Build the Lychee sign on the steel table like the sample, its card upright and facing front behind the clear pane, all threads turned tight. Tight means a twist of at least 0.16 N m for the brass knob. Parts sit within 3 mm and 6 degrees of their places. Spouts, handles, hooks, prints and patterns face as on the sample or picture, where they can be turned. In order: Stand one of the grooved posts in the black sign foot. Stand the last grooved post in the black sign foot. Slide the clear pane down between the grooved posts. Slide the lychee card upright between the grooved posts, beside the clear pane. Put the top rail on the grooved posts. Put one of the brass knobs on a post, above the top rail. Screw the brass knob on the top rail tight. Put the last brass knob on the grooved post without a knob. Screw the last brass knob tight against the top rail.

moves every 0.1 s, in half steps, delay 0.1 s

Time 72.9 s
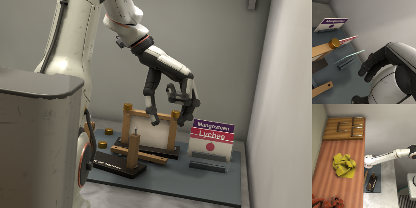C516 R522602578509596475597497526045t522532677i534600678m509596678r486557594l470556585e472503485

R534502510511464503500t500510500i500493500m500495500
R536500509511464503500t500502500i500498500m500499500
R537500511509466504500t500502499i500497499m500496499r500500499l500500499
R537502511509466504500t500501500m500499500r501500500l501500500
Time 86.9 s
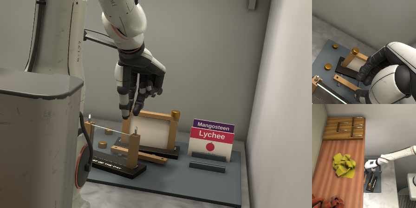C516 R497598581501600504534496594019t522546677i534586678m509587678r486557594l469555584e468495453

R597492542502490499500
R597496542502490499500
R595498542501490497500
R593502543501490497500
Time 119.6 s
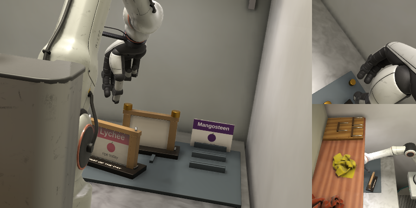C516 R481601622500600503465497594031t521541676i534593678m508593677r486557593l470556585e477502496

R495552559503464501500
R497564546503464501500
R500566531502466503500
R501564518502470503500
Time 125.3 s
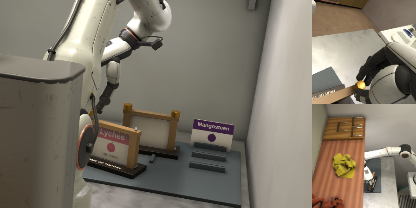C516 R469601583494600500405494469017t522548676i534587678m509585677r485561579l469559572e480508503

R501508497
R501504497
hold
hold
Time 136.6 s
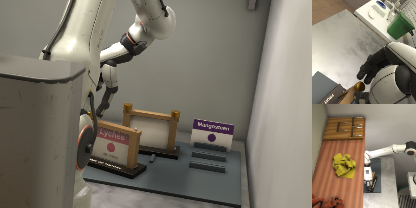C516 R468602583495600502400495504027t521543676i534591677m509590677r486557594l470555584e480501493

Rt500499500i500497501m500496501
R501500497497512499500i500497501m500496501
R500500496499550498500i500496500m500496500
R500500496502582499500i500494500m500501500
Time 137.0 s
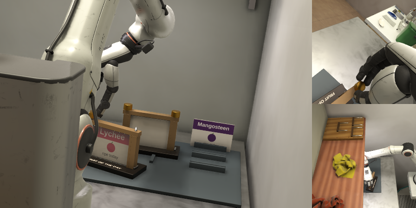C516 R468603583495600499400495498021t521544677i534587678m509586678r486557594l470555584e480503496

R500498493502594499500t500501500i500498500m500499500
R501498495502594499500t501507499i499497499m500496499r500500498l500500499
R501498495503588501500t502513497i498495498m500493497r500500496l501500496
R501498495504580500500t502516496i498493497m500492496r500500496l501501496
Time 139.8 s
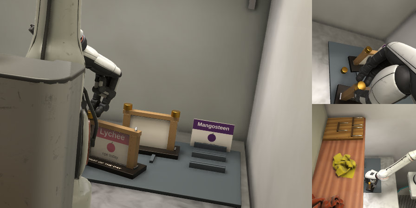C516 R468603583503600503574496567017t521546676i534584678m509585678r486561579l469559572e463489467

R499500498497592499500
R502500499498594501500
R502498499498596501500t499512496i499493498m500492496
R502500499497602502500
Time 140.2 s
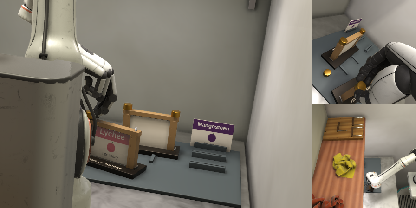C516 R468603583505600501600495504017t521546676i533584678m509584678r486561579l469559572e456496485

R502500499497602502500
R502498499497602502500
R502498499498600501500
R502500499499600503500
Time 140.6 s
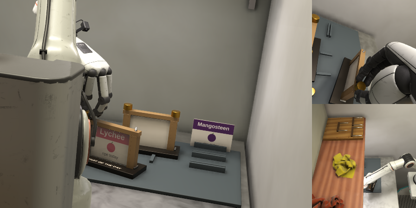C516 R468603583504600497573495432017t521546676i534584678m509584678r486561579l469559572e456510506

R502498496500600504500
R503498498500598504500
R502498499500594504500
R502498496500588504500
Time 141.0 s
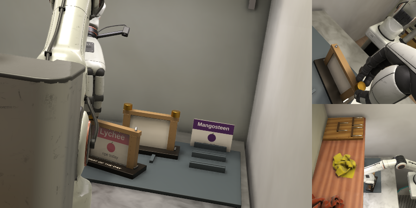C516 R468603583502600496506495400017t521546676i534584678m509584678r486561579l469559572e464522517

R502498496501580502500
R501498497501578502500i499494498
R501496497502560503500t500506499i500497499m500496499
R501496497504534502500t501500500i500501500m500501500
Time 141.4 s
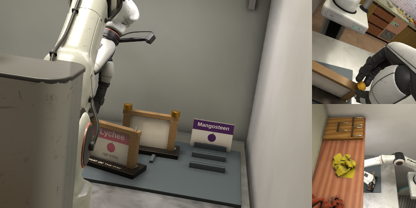C516 R468603583499600495444495417017t520546676i534583678m509584678r486561579l469559572e473520516

R501496497504516502500t500499500
R501498497t500499500i499502500m500502500
Rt500498500i500502500m500502500
Rt500497500i500504500m500503500
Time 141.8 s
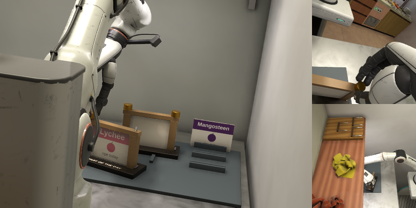C516 R468603583497600496431495428021t521543677i534585678m509586678r486561579l469559572e476517513

Ri500504500
Rt500499500i500504500m500504500r500499502l500499502
Rt500501500i500503500r500496505l501497504
Rr500497509l501497508
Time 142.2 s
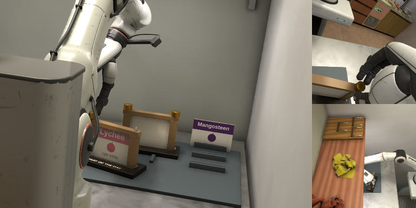C516 R468603583497600496431495428027t521541677i534589678m509589678r486561580l469559573e476517513

R501498497500478500500r500499506l500499504
R501498497500446500500r500499503l500499503
R498498501500426500500r500500503l500500502
R496498500499420498500
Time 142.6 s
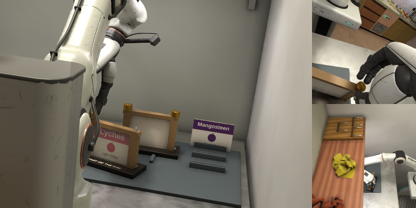C516 R469603583497600496446495416028t521542677i534591678m509591678r486558588l469556579e474519515

R496498498498418497500r499501504l501500502
R496500498498414497500r500500503l501500502
R498500497499404498500r500500503l501500502
R498498497501400497500r500499502l500500502
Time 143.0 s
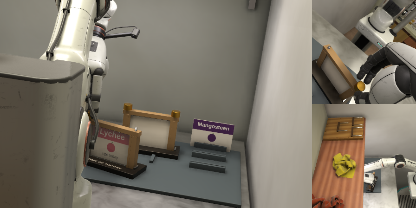C516 R468603583499600496506496400028t521542677i534591678m509591678r486558592l469556582e465521517

R499496494501398497500l500500502
R500496496500396496500
R500496496501396497500
R498498497499398498500
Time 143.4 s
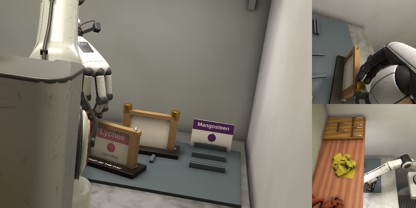C516 R468603583503600497574496433028t521542677i534591678m509591678r486557594l469556584e456510506

R500496496501398497500
R500496496502398499500
R500496496502400499500
R501496495502402499500
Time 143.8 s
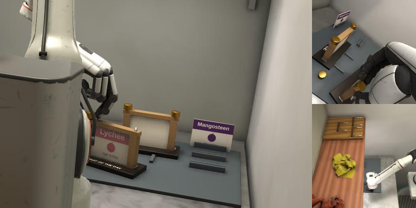C516 R468603583504600499600496504028t521542677i534591678m509591678r486557594l469556584e456496486

R501496495503408501500
R501496495503414501500
R501498495503422501500
R501498495503432501500
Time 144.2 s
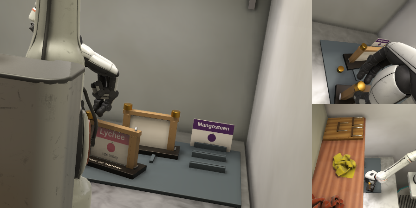C516 R468603583504600501573496568028t521542677i534591678m509591678r486557594l469556584e463489467

R502498496501438502500
R502496499501452502500
R502496499504468502500
R502496499504476502500
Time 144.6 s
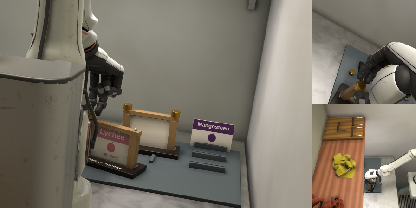C516 R468603582502600502536497593028t521542677i534591678m509591678r486557594l469556584e466487459

R503498498501478502500
R502498499500478500500
R502498499500478500500
R502498496501478502500
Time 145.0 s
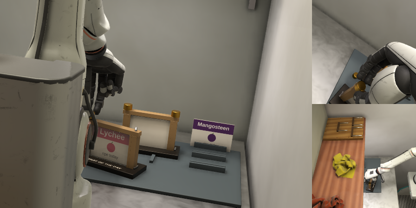C516 R468603583501600503518496598028t521542677i534591678m509591678r486557594l469556584e467487458

R503500498501478502500
R502500499500476500500
R502498499500476500500
R501498497501476502500
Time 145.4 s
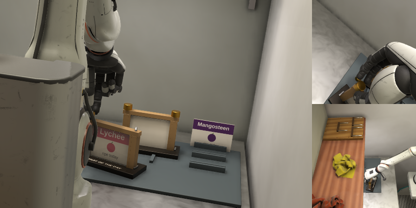C516 R468603582500600504500496600028t521542677i534591678m509591678r486557594l469556584e467487458

R501498497501476502500
R502498499500476500500
R502498499500476500500
R500498500501474502500
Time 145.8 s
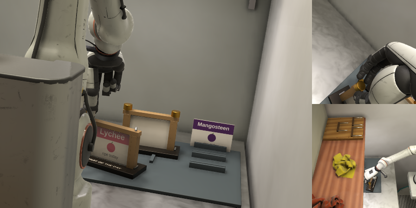C516 R468603582500600504482496598028t521542677i534591678m509591678r486557594l469556584e468487460

R502500499501474502500
R502500499500474500500
R502498499498464501500
R501498497498448501500
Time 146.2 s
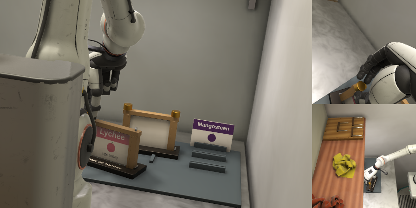C516 R468603583499600504463496593028t521542677i534591678m509591678r486557594l469556584e470488463

R502498499500438500500
R502500499500430500500
R503502501498418501500
R504502500497408502500
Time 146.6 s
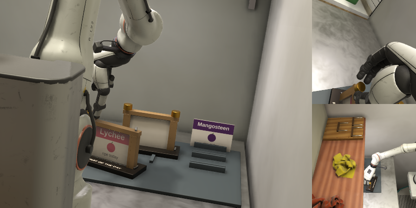C516 R468602583498600504426496567028t521542677i534591678m509591678r486557594l469556584e474491474

R503504501497404502500
R503504501496416500500t501504500i500496500m500496500
R502502499496446500500t501505500i500495500m500495500
R501500497496476500500m500495500
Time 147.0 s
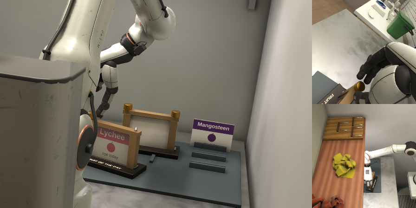C516 R468603583496600501400496505027t521543677i534591678m509591678r486557594l469556584e480501494

R500500496497494499500t500499500i500495500m500495500
R501500497497510499500i500495500m500495500
R500500496500548500500i500495500m500499500
R501500495500584500500t500504499i499499499m500498499
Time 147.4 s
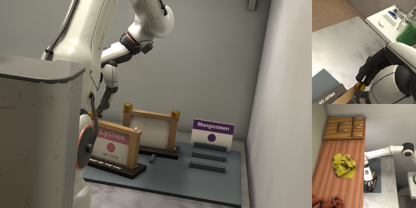C516 R468603583495600499400495497020t521543677i534585678m509585678r486557594l469556584e480503497

R503498493502596499500t501511498i499498499m500497498r500500497l501500498
R501500495502594499500t502516496i498495498m499493497r500500496l501501496
R501498495503588501500t503516496i499493498r500500496
R500498496504582500500i499492498m499492497r500500496l501501496
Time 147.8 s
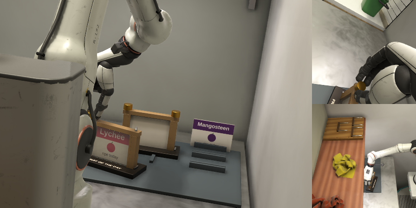C516 R468603583496600501419496559018t521545676i534584678m509584678r486557591l470556582e476493479

R500498496503572498500m500492497r500500496l501501497
R500498496503552498500t502515496r500501496l501501497
R500500496502536496500r500501496l500501497
R500500496501528497500
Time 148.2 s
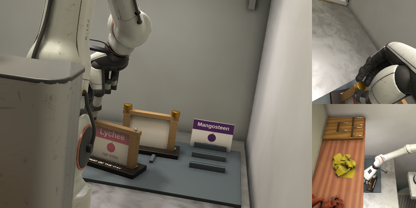C516 R468603583497600503460496591017t521546676i534584678m509584678r486557587l470558578e471489465

R500500496502528499500i498492497r500501496l500501497
R500500496502528499500
R500500496499528498500t502514496r499501497l500501497
R498500497499528498500r499502498
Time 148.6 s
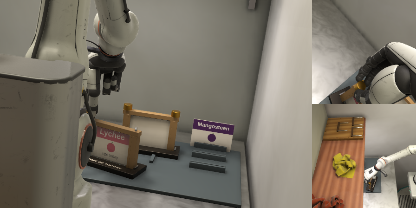C516 R468603583498600504480496598017t521546676i534584678m509584678r486558582l469559575e469488461

R498500497502526499500
R500500496502524499500
R498500497500522500500r500502499
R498500497499522498500
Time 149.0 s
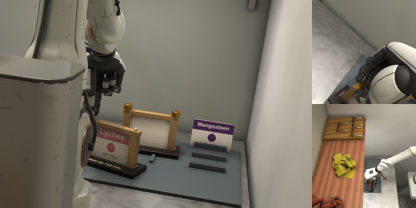C516 R468603583499600504501496600017t521546676i534584678m509584678r486560580l469559573e467487458

R498500497499522498500
R498500497500522500500
R498500497500522500500
R498500497500522500500
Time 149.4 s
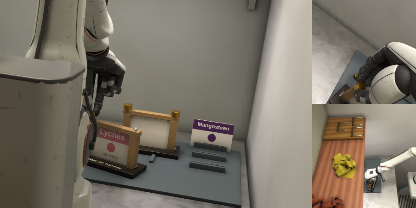C516 R468603583500600504517496598017t521546676i534584678m509584678r486561580l469559573e467487458

R498500497499522498500
R498500497499530498500
R498500497500544500500
R499500498502550499500
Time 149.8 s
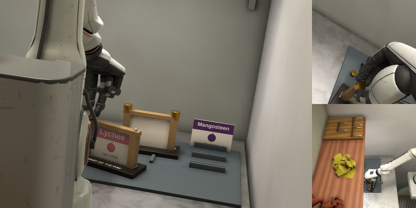C516 R468603583501600503536497593016t521547676i534584678m509584678r486561580l469559573e466487459

R499500498501552497500
R497500499499564498500
R497500499500580500500
R497500499499588498500
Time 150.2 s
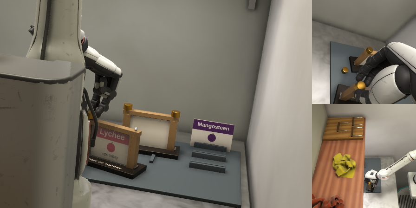C516 R468603583503600503571496570017t521547676i534584678m509584678r486561580l469559573e463489466

R498500501497592499500
R498500501497596499500
R500500500497598499500
R500500500499602498500
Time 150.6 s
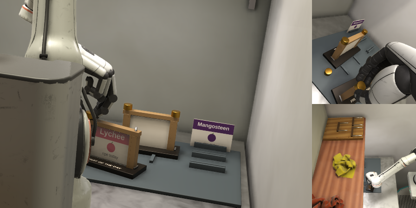C516 R468603583504600501600496508017t522546676i534584678m509584678r486561580l469559573e457496484

R500500500500602500500
R503500501498602501500
R503500501498602501500
R502500499499604503500
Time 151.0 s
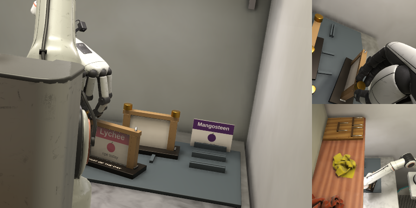C516 R468603583504600497577495436017t522546676i534584678m509584678r486561580l469559573e455509505

R503500498499604503500
R503500498499600503500
R503500498501594502500
R503500498501590502500
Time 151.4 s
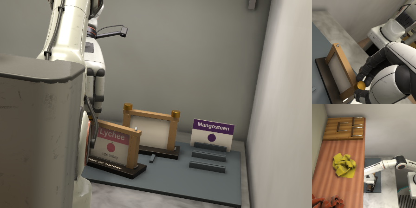C516 R468603583501600495510495401017t522546676i534584678m509583678r486561580l469559573e463521517

R503498498501586502500t500514496
R503498498501584502500
R502498496502568503500t500507499i499496499m500497499
R502498496502542503500t501500500i500501500m500499500
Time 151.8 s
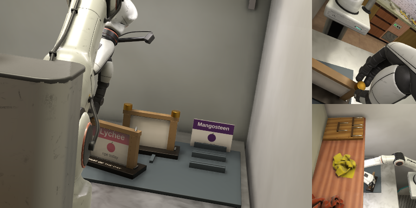C516 R468603583499600495447495416016t521546676i534584678m509583678r486561580l469559573e473521516

R501498497502520503500t501499500m500501500
Rt501499500i500502500m500502500
Rt500499500i500502500m500503500
Rt500498500i500503500m500503500
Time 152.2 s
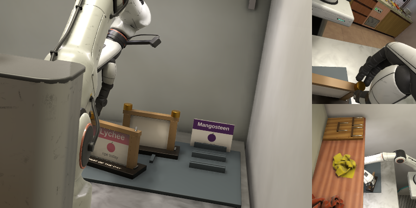C516 R468603583497600496431495428020t522544677i534586678m509585678r486561580l469559573e476518514

Rt500496500i500505500m500506500r500497504l501498503
Rr500498504l500498504
Rt500499500r500497509l501497508
Rt500501500r500499507l500499505
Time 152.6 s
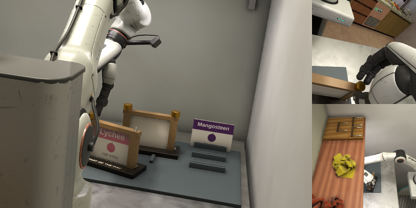C516 R468603583497600496431495428029t522540677i534590678m509591678r486559583l469558575e476518514

Rl500500505
R501498497502482499500r500500503l500500502
R501498497502450499500r500500503l501500502
R499498498499428498500r500500503l501500502
